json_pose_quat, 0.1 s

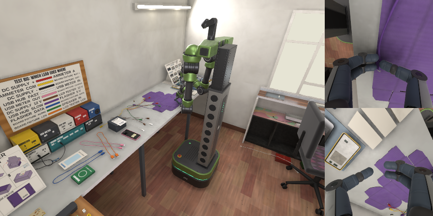R 449 -352 932, -2 4 -100, -79 61 4, 21, tips 0 -20 130, 12 18 131, -12 18 131. L 305 -65 806, -4 -2 -100, 100 5 -4, 2, tips 0 9 125, 12 -9 130, -12 -11 130. Base. Camera -496 1472 1757, 48 -72 -50, -82 -57 2
{"right": {"position": [0.449, -0.352, 0.932], "rotation": [0.002, -0.439, 0.898, 0.024], "gripper": 0.021, "thumb": [0.000, -0.020, 0.130], "index": [0.012, 0.018, 0.131], "middle": [-0.012, 0.018, 0.131]}, "left": {"position": [0.305, -0.065, 0.806], "rotation": [0.005, -0.690, -0.724, 0.021], "gripper": 0.002, "thumb": [0.000, 0.009, 0.125], "index": [0.012, -0.009, 0.130], "middle": [-0.012, -0.011, 0.130]}, "base": [0.000, 0.000, 0.000]}

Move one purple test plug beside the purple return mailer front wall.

{"right": {"position": [0.450, -0.352, 0.932]}, "left": {"position": [0.295, -0.084, 0.810], "rotation": [0.006, -0.694, -0.719, 0.021], "gripper": 0.000, "thumb": [0.000, 0.006, 0.126], "index": [0.012, -0.004, 0.128], "middle": [-0.012, -0.006, 0.128]}}
